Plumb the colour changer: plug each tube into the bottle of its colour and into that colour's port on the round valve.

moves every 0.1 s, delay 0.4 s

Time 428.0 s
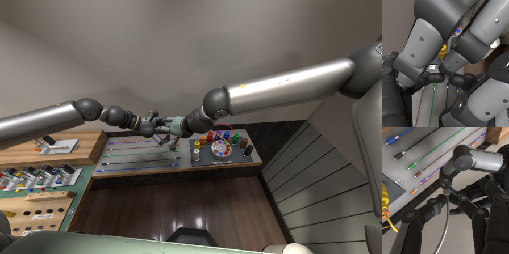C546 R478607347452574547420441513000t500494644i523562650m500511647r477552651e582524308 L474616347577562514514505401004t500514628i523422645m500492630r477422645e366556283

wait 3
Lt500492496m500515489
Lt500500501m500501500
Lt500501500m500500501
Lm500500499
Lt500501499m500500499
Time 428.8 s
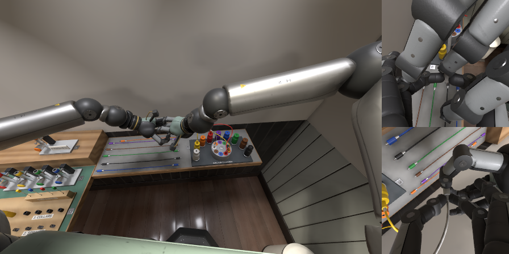C546 R478607347453574547420441513000t500494644i523556651m500511647r477548650e582524308 L474616347577562514514506401004t500514628i523422645m500492630r477422645e366556283

R500499499 Lt500501499
Lt500505500i500498499m500495500r500498499
Lt500510501i500487493m500489500r500488494
Lt500514501i500486492m500484499r500483491
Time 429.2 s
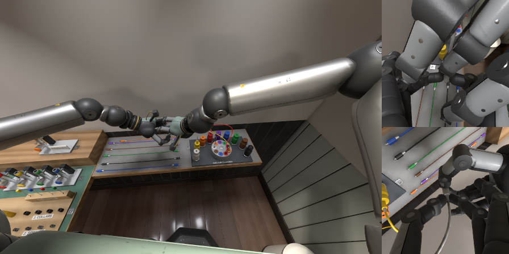C546 R478607347453574547420441513000t500494644i523556651m500511647r477548650e582524308 L475616347577563514514506401008t500515629i523422645m500490631r477422645e366556283

Li500486492m500487500r500484490
Lt500506500i500487491m500493500r500488491
Lt500501500i500490492r500491493
Lt500499500
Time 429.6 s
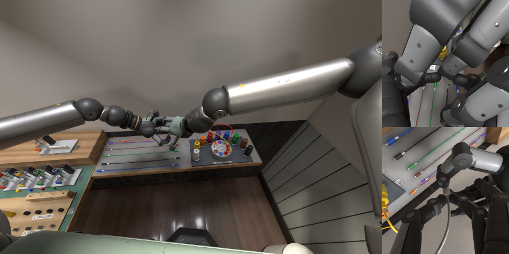C546 R477607347452574547420441513000t500494644i523556651m500511647r477548650e582524308 L475615348577563514514506401020t500521629i523415642m500483631r477416642e366556284

Li500496496r500496497
hold
Li500496496
L496498498501501500500
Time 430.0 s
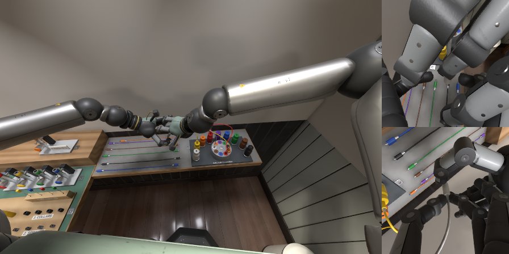C546 R477607347452574547420441513000t500494644i523556651m500511647r477548650e582524308 L475616348577563514514506401037t500529629i523401632m500474630r477400631e366556284

L487497498502502501500
R504495499 L478496497504503503500
R509488499 L471496497506505505500
R515485499502496498500e514490491 L469497498509509508500i500496496
R519488498505489494500e516488489 L471498503512513511500
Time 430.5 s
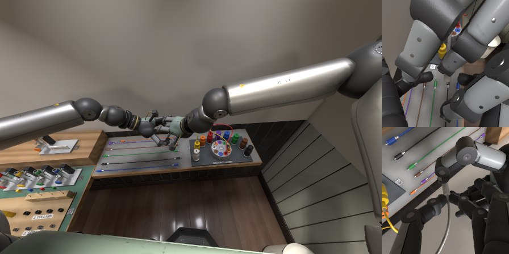C546 R477607347452574547420441513000t500494644i523556651m500511647r477548650e581524308 L473615347577563514513506401036t500528629i523402633m500474630r477398629e366556283

R520491498507483491500 L475500508515518515500
R519494498508481489500 L480501512517523518500i500494494e510485519
R518495498508480488500 L488503512518526519500
R517495497509480488500 L496503510518527519500
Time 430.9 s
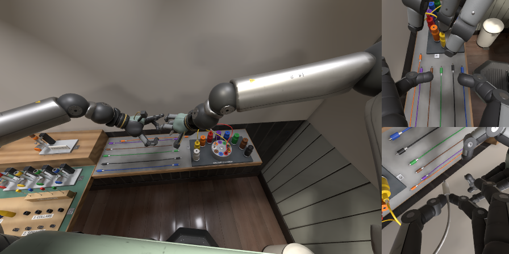C546 R481604347452574547419442510000t500494644i523556651m500511647r477548650e586521306 L462614347573567514504516401036t500528629i523402633m500474630r477398629e363554277

R517495496509480488500 L503504507516529519500i500496496
R517495496509480488500e507488491 L506505506514531520500
R517495497509480488500 L507508506513533520500
R517495497509479488500 L508509507511535520500
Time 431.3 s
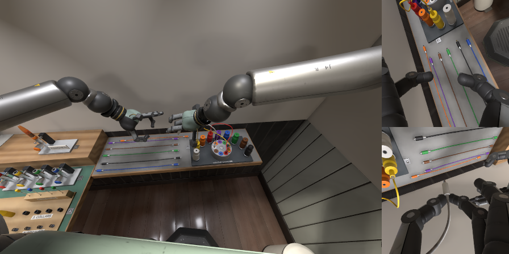C546 R490600346452577542412458476000t500494644i523556651m500511647r477548650e592517301 L452615352557582510461538416036t500528629i523401632m500474630r477398629e365548282

R517495497508479488500 L509511508510536518500
R517495497508480488500 L510512508508536514500i500496496
R516503497508482489500e502493495 L514514512507537512500e537490527
R513518496507484490500 L521517517506539511500e548489531
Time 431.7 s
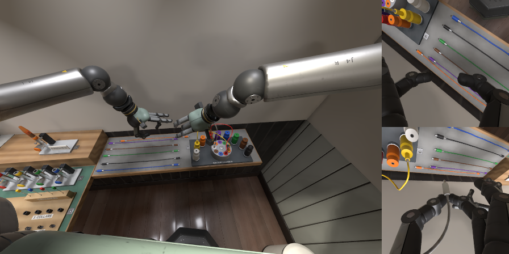C546 R497599345454580538418480446000t500494644i523556651m500511647r477548650e596512296 L454619355535593506418534454036t500528629i523401633m500474630r477398629e375542296

R509532497505489493500 L530522522505540511500
R505540499 L537526527503541511500i500496496
R503540499501499500500 L537527526502538510500
R501535499e496521513 L532527520501533507500
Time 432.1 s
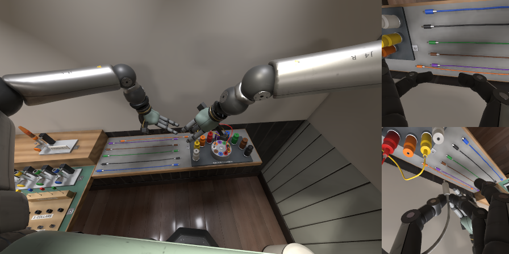C546 R503600344458584536436500423000t500494644i523556651m500511647r477548650e598509293 L459626360518598503402517510036t500528629i523402633m500474630r477398629e390538308

R500528497 L523527513501527505500
R498519497 L512526506501521502500i500496496
R498512498 L505527502501518500500
R499505499 L503527502501515500500i500494494
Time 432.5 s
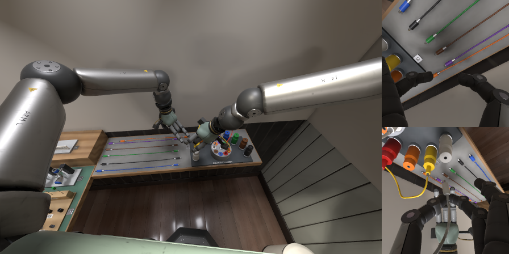C546 R505617344459584535442505419000t500494644i523556651m500511647r477548650e597517297 L473638371504600500423503564036t500528629i523402633m500474630r477398629e417537321

L502524502500512500500
L502516501500508500500
L501509500501504500500i500496496
hold
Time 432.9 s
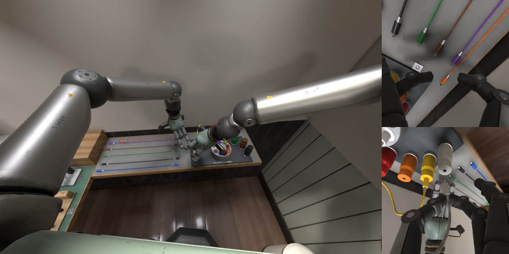C546 R505625344459584535442506419000t500494644i523556651m500511647r477548650e596523301 L478650374501600500447501585036t500528629i523402633m500474630r477398629e431543324

L500500498500501500500
hold
hold
R503504502493500505500 L497506501i500496496
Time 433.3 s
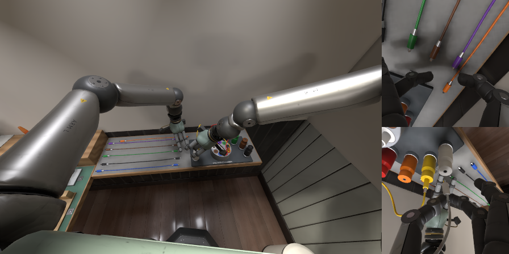C546 R505625344459584535442506419000t500494644i523556651m500511647r477548650e596523301 L479657375500600500456500590036t500528629i523401632m500474630r477398629e435547325

R505509503487500509500 L495513503
R504510502490500507500 L496517502
R501509500e505515502 L498517501501499500500
R499506499e504514502 L499513499i500496496
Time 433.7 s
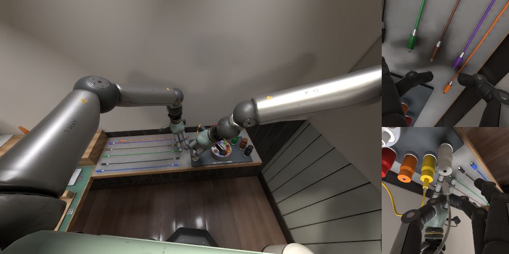C546 R505625344458584534442504419000t500494644i523556651m500511647r477548650e596523301 L479657375500600500456500590036t500528629i523402633m500474630r477398629e435548325

R499504498e504511501 L499508498
R500502499 L499504498
R500502499 Li500495495
R499503499 Li500494495
